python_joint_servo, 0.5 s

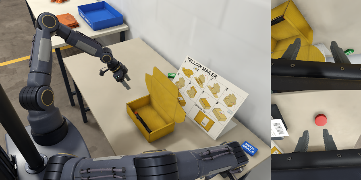R joints 34 45 21 70 -21 67 -101, 541 -371 161, 0 26 -97, -100 0 0, 32. L joints 43 37 37 104 -46 25 -11, 541 267 160, 44 -24 -87, 49 87 0, 70. Torso joints 558. Base. Camera 101 -588 972, 37 64 -67, 87 -50 0
right.servo_j([0.594, 0.778, 0.362, 1.225, -0.362, 1.165, -1.765])
right.gripper.move(0.032)
left.servo_j([0.744, 0.642, 0.644, 1.815, -0.810, 0.430, -0.192])
left.gripper.move(0.070)
torso.move(0.558)
base.move(0.000, 0.000, 0.000)

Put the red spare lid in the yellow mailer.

right.servo_j([0.582, 0.888, 0.312, 1.388, -0.412, 0.898, -1.690])
right.gripper.move(0.081)
